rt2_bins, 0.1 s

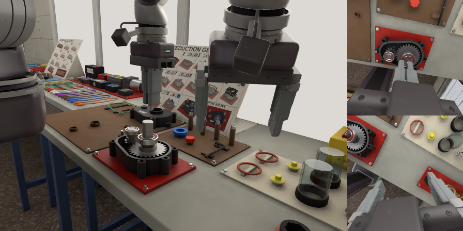R 309 -431 1057, 23 19 -95, 65 -76 0, 94. L 347 -186 1038, 0 1 -100, 1 -100 -1, 6. Base. Camera 13 -607 1168, 66 69 -30, 73 -69 3

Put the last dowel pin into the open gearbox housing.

0 128 128 128 128 128 128 0 124 115 127 128 128 128 255 128 128 128
